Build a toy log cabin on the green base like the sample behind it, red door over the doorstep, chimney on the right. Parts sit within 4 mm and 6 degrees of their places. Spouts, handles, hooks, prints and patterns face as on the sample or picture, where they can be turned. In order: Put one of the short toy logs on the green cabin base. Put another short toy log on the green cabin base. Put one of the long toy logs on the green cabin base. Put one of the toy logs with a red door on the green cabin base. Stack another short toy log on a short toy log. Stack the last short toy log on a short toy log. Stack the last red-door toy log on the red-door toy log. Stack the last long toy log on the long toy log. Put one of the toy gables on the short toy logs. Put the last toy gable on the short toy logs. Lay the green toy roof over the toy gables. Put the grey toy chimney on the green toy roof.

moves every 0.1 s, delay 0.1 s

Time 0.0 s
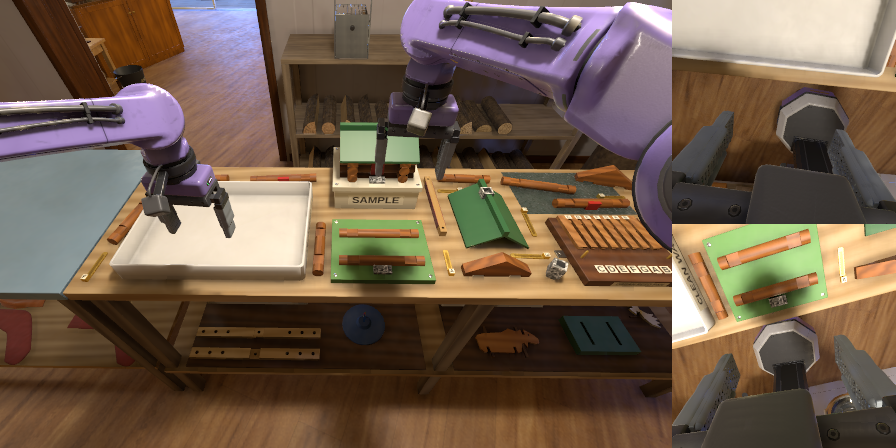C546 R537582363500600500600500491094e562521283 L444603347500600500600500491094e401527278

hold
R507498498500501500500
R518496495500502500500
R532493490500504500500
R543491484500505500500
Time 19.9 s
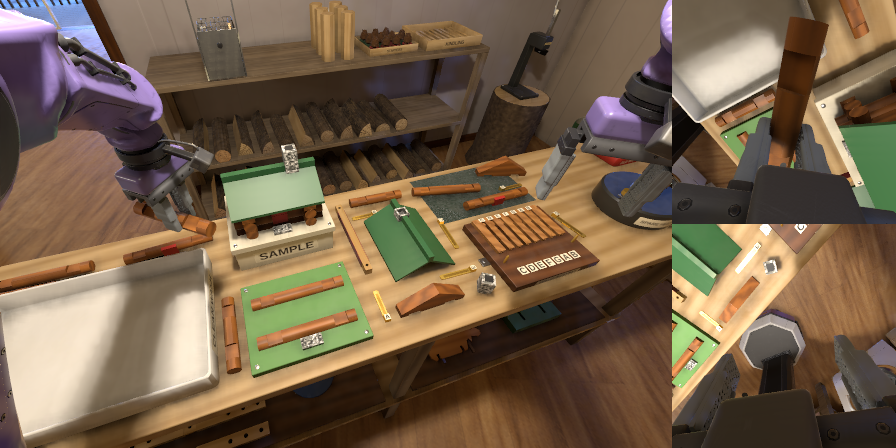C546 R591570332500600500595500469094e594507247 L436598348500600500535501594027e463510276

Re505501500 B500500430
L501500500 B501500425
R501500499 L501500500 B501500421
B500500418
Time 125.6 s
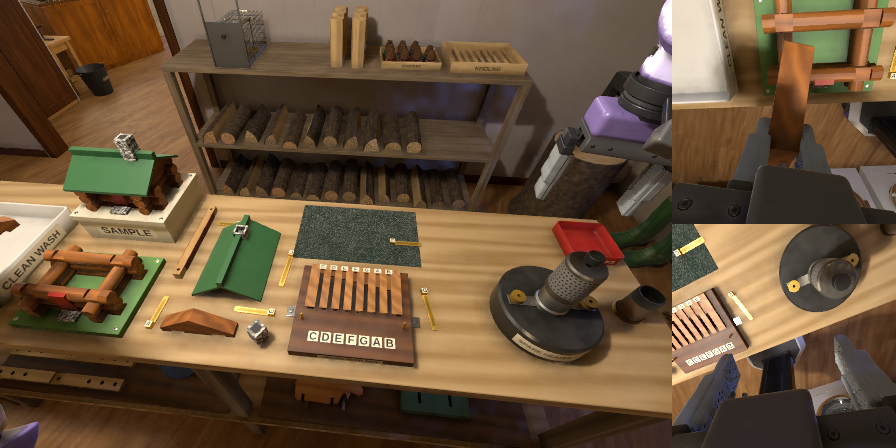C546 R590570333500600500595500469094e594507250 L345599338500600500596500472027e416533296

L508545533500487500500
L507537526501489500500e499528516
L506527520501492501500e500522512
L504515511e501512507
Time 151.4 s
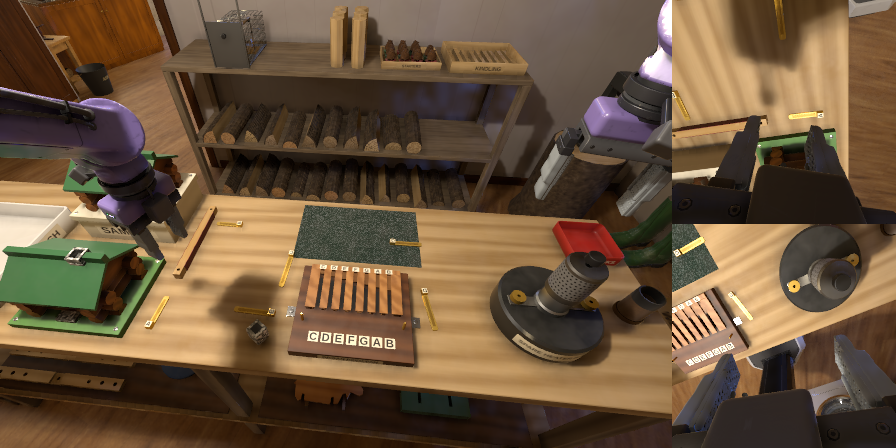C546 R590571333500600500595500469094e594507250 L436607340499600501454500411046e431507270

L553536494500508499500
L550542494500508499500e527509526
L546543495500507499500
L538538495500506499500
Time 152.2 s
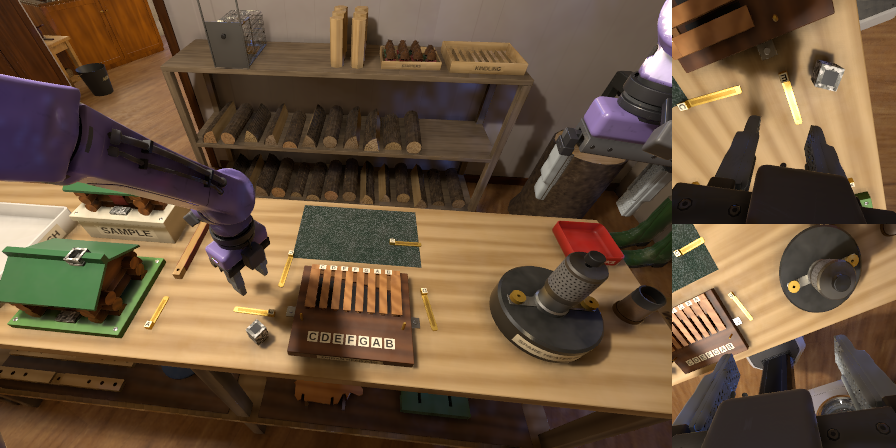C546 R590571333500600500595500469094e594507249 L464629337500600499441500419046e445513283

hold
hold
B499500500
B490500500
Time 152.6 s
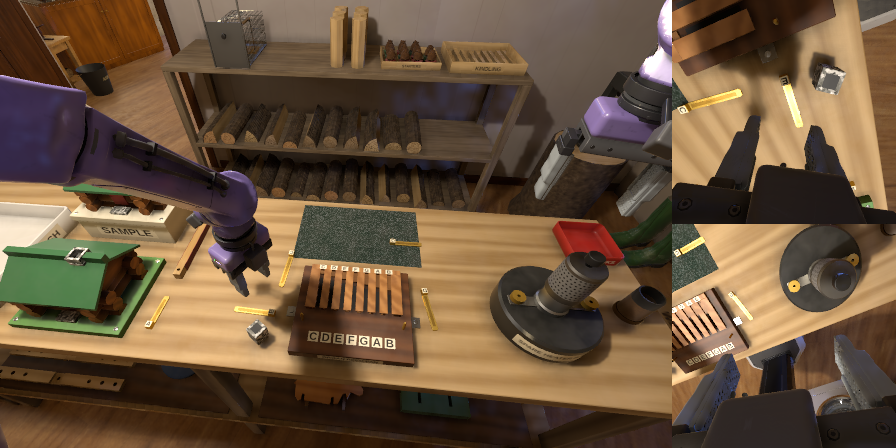C546 R590571333500600500595500469094e594507249 L464629337500600500442500419046e445513283

B476500500
B465500500
B464500500
B474500500
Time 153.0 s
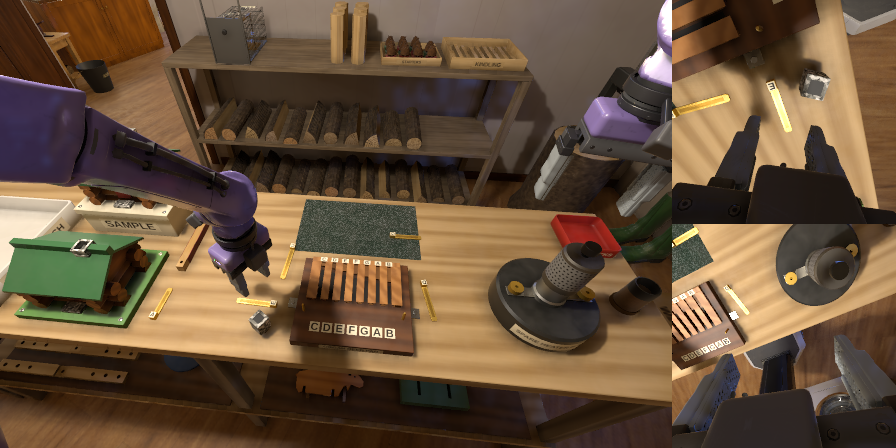C547 R590571333500600499595500469094e594507247 L464629336500600499442500419046e444512281

hold
hold
hold
hold
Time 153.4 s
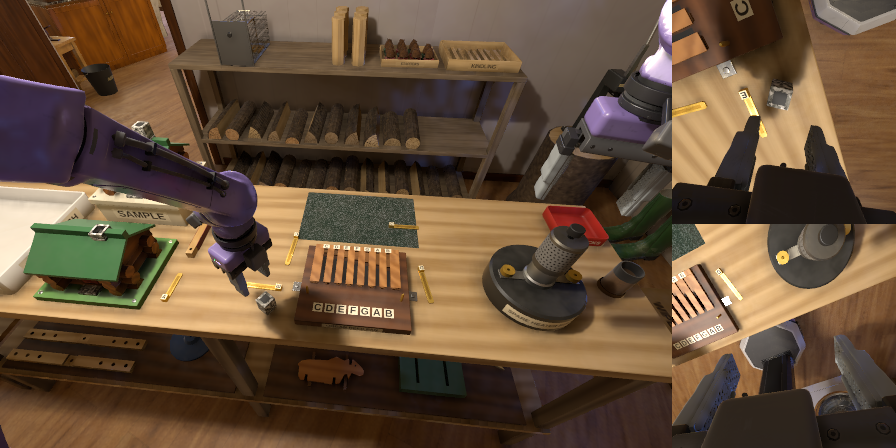C547 R590571333500600500595500469094e594507249 L464629337500600500442500419046e445512283

hold
hold
hold
hold
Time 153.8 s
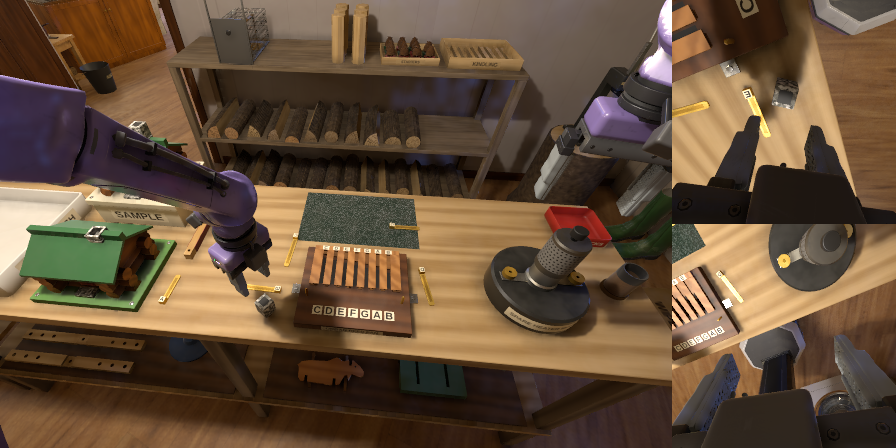C546 R590570333500600500595500469094e594507251 L464629337500600500442500419046e445513285

hold
hold
hold
L502509495500503500496
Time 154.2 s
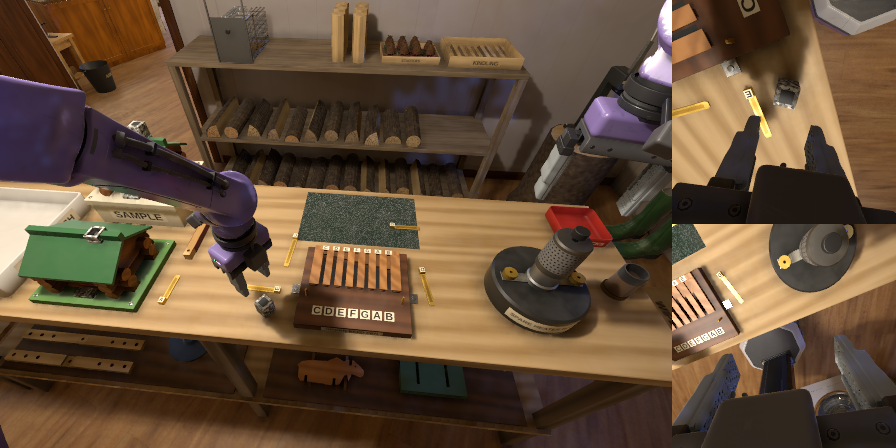C547 R590571333500600500595500469094e594507249 L464629337500600499442500419046e444512283

L505520494500505500500
L507533494500505500500
L506539496500503500500
L504539496
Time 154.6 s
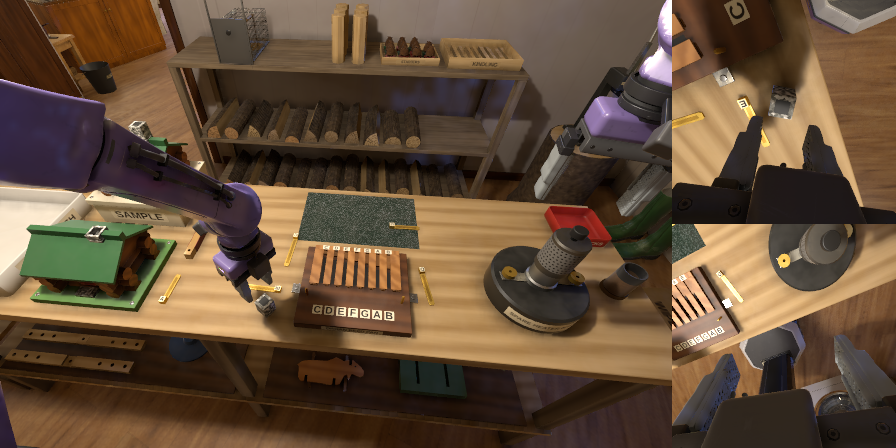C546 R590571333500600500595500469094e594507249 L466637335500600499438500422042e447517289

L502534498
L501526499
L500519499
L500510500
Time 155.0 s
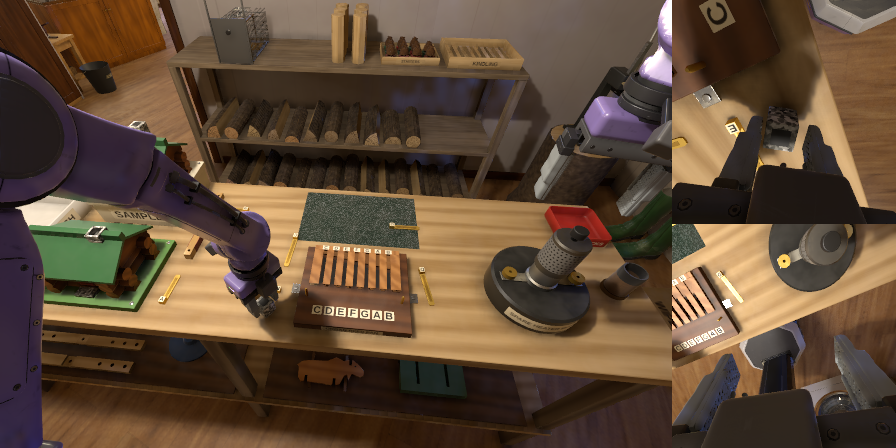C546 R590571333500600500595500469094e594507249 L467649334500600499437499422042e450523295

L500504500
hold
L500500500500500500479
hold
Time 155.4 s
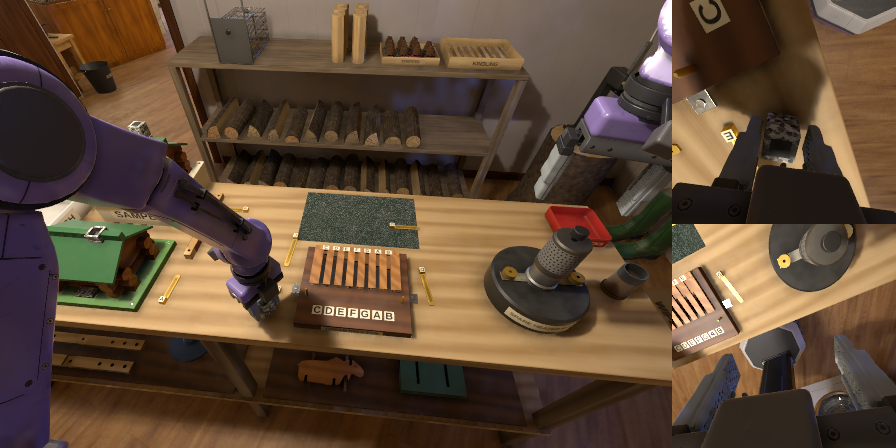C546 R590571333500600500595500469094e594507249 L467651334500600499437500422040e450523296

hold
hold
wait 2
L499486499
L499470499
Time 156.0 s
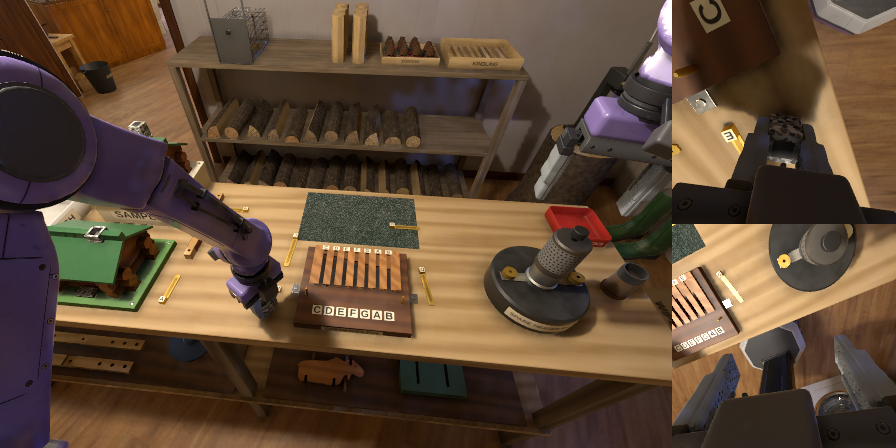C546 R590571333500600500595500469094e594507249 L467651334500600499437500422029e450523295

L497452500501499500500
L493443500500498500500e486470464
L484440504500497500500
L474442507500495500500
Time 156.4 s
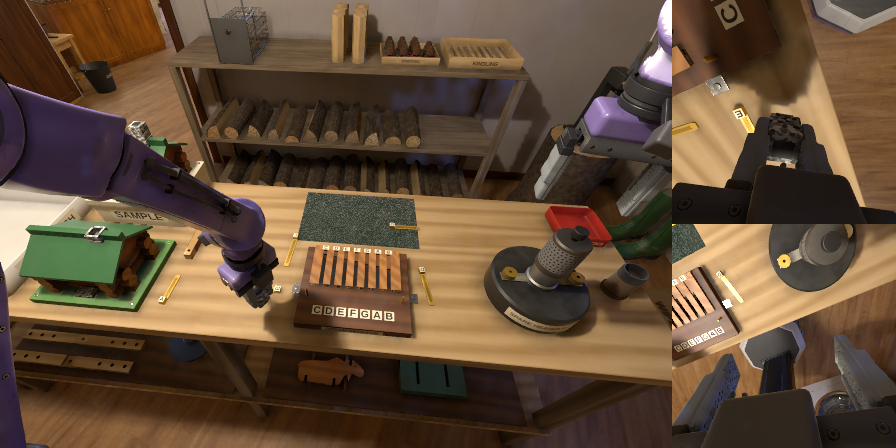C546 R590571333500600500595500469094e594507250 L465634335500600500438501421029e444512283

L464447511500493500500
L457451513499492500500
L451459514499491501500
L446466516499490501500
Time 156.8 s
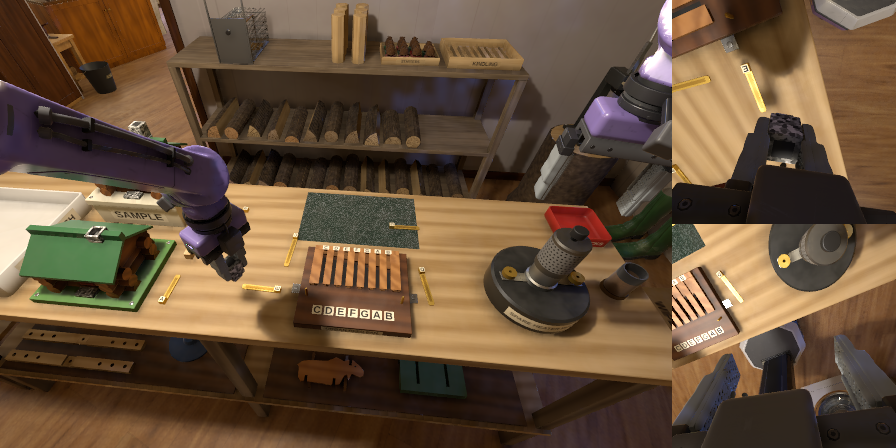C546 R590571333500600500595500469094e594507249 L452614338501600500445501416029e435508273

L442475518500489501500
L438483519500488500500
L436491519500488500500
L435497519500488501500e482511511
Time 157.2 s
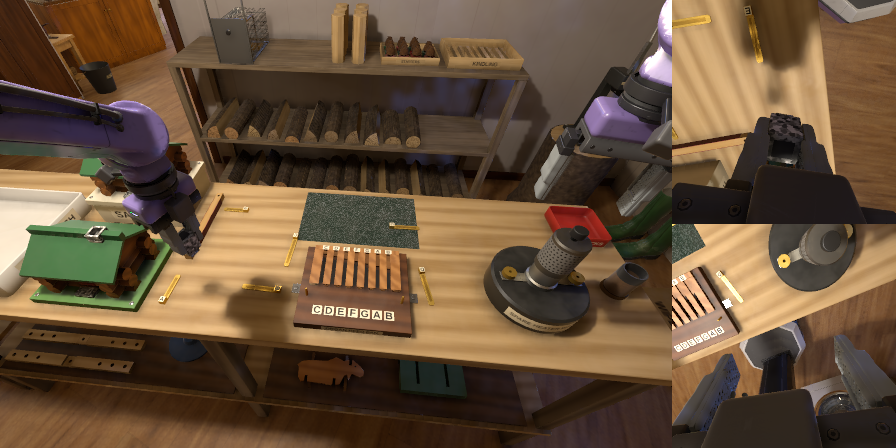C546 R590571333500600500595500469094e594507249 L431606344501600500457501410029e426509272

L436500519500488501500e483513514
L436501520500488501500
L436501519500487501500
L436501519500487501500
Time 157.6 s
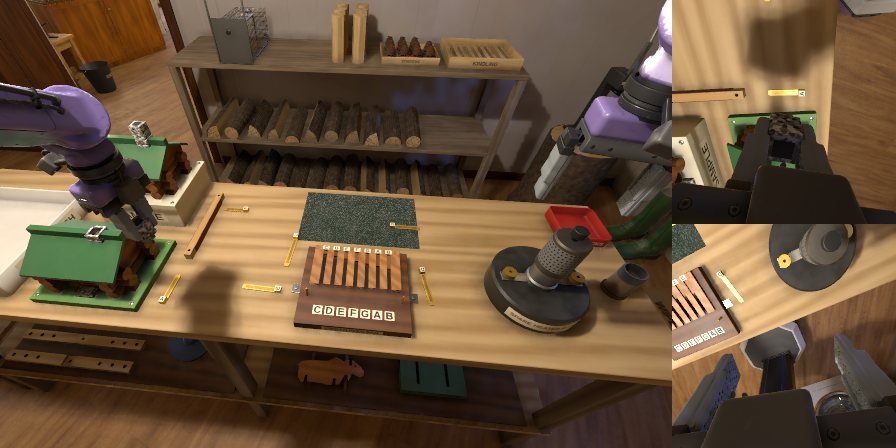C546 R590571333500600500595500469094e594507249 L409605351501600500471500404029e419515277

L436501519501488501500
L438501519501489501500
L447501516501490501500
L460500512500492501500
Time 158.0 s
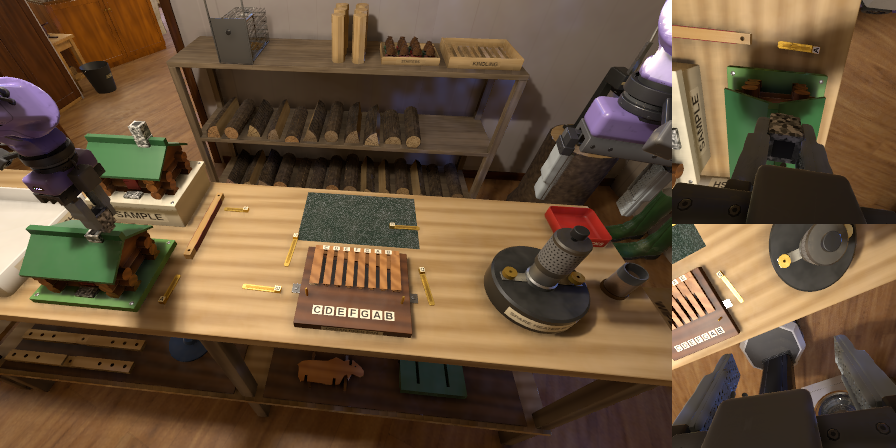C546 R590571333500600500595500469094e594507249 L386605357501600500485500401029e411523283

L478500507
hold
hold
L500499500
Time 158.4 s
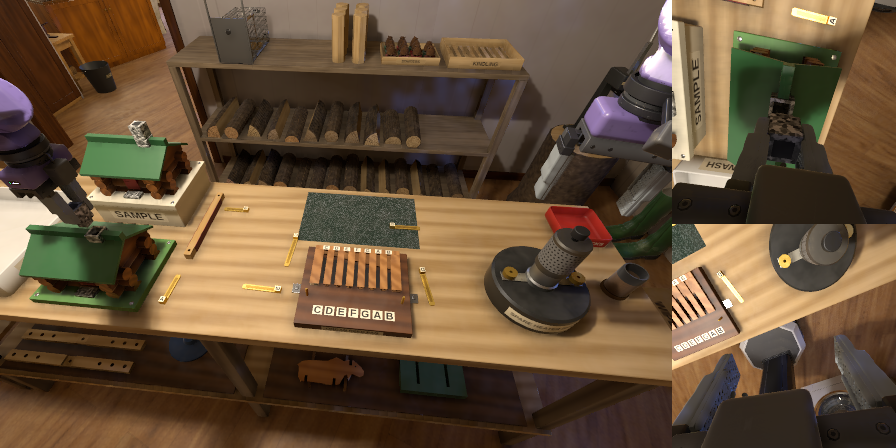C546 R590571333500600500595500469094e594507249 L378606360500600500491500400029e409526286

hold
hold
L500503500
L501504500
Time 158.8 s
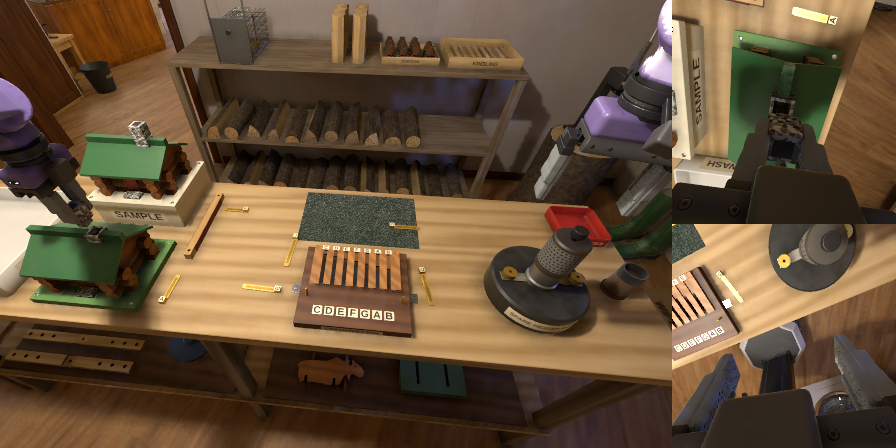C546 R590571333500600500595500469094e594507249 L378605360500600500491500400029e409526286

L501506500
L501505501
L501506501
L501505501
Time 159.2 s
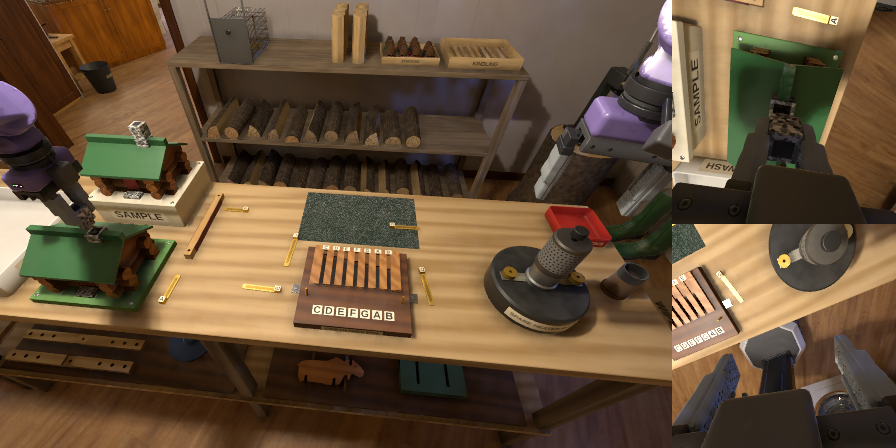C546 R590571333500600500595500469094e594507249 L378608360500600500491500400029e409527286

L500506501
L500506500
L500507500
L500507499
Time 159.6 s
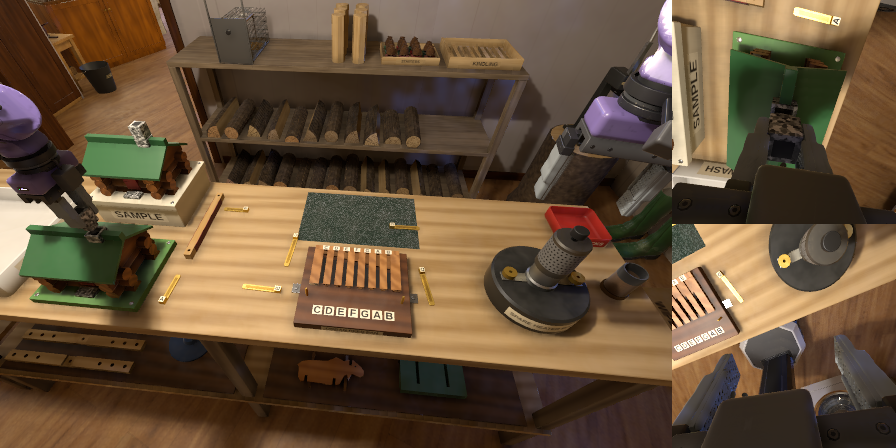C546 R590571333500600500595500469094e594507249 L378610360500600500491500400029e409528287

L500507500
L500506500
L501506500
L500506500
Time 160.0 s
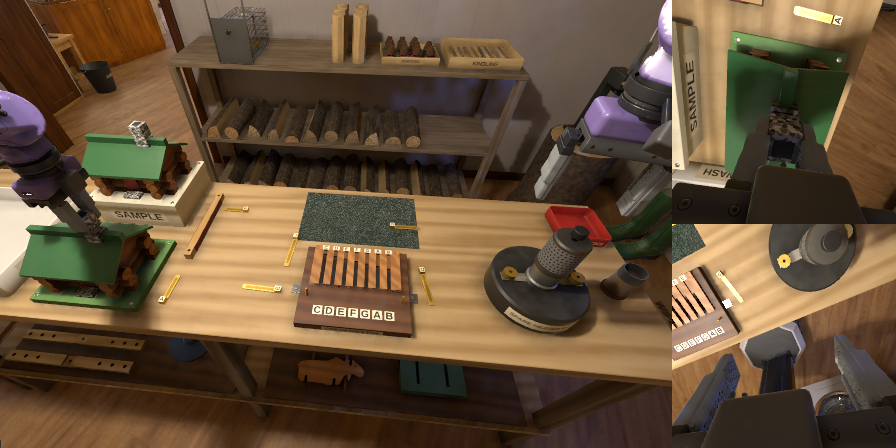C546 R590571333500600500595500469094e594507249 L378612360500600500491500400029e409529287

L500507499
L500507499
L500506499
L500503500
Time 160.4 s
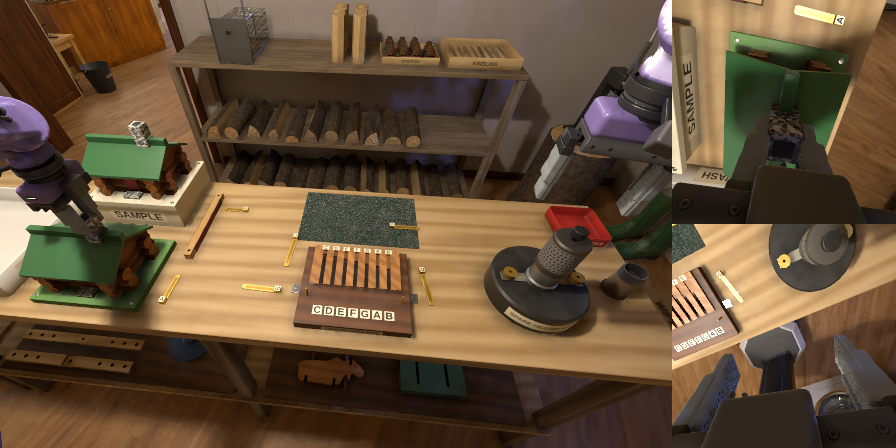C546 R590571333500600500595500469094e594507249 L378615360500600500491500400029e409529288

hold
hold
hold
L500501500500500499517
hold
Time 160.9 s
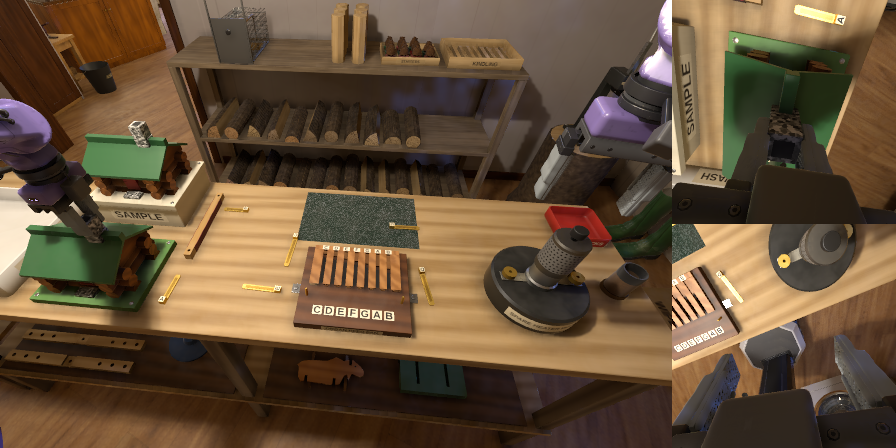C546 R590571333500600500595500469094e594507249 L378615360500600500491500400030e408530288

hold
hold
hold
L501498500
L500491500
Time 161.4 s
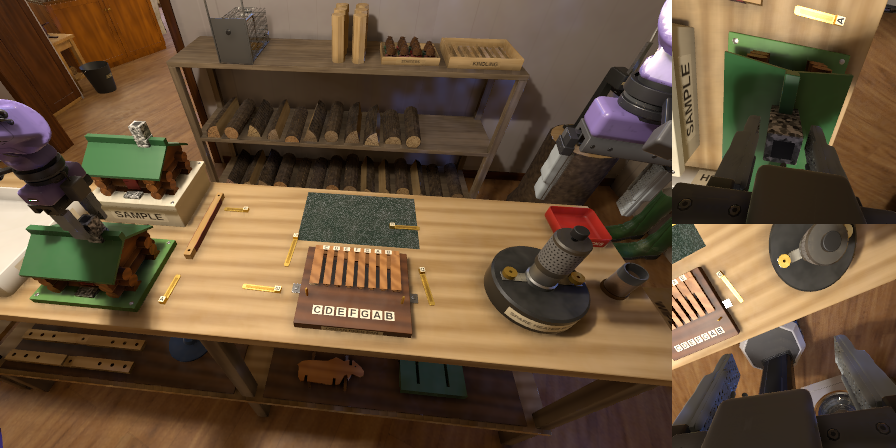C546 R590571333500600500595500469094e594507249 L378615360501600500491500400046e408530288

L500480500
L498465496500500500514
L495451490
L489448479
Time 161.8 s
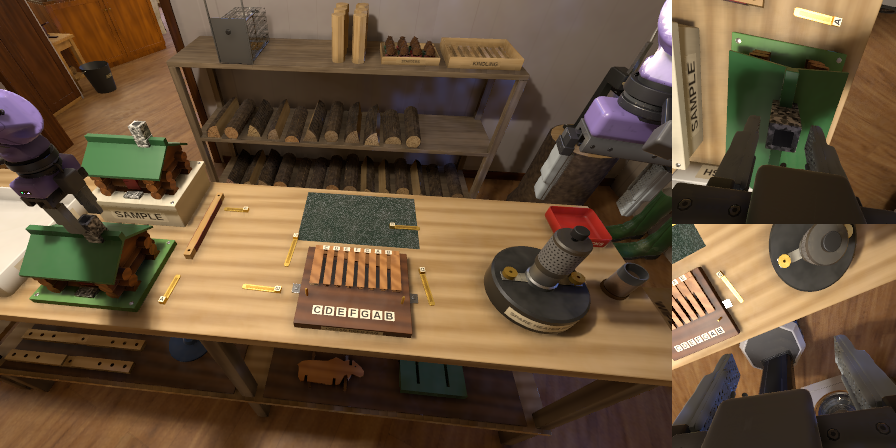C547 R590571333500600500595500469094e594507249 L378607359501600500491500400059e409526284

L482455468
L475470457
L470485449e493482462
L472495451e499484469
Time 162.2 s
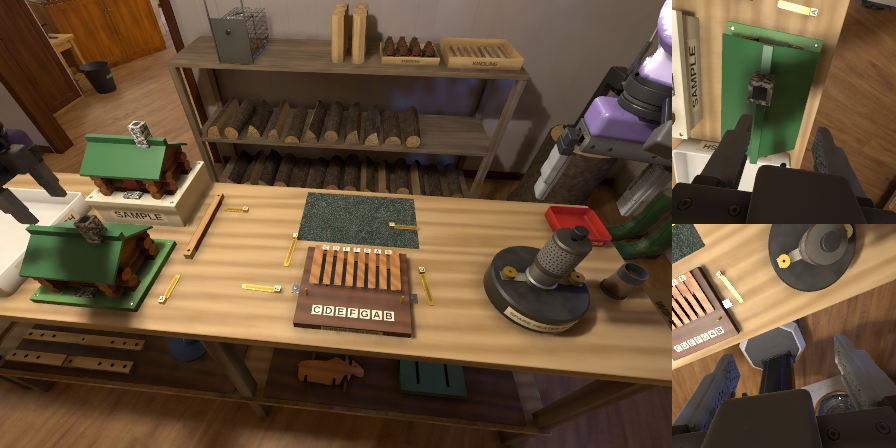C546 R590571333500600500595500469094e594507250 L370592345501600500491500400060e406519272

L477500459e505487479
L486501473e506491489
L493500487
hold
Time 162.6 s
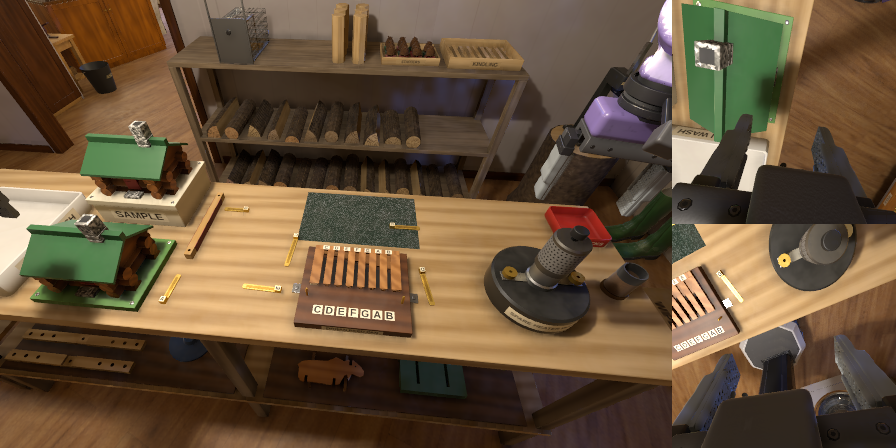C546 R590571333500600500595500469094e594507250 L364592334501600500491501400060e408515266

hold
hold
hold
hold
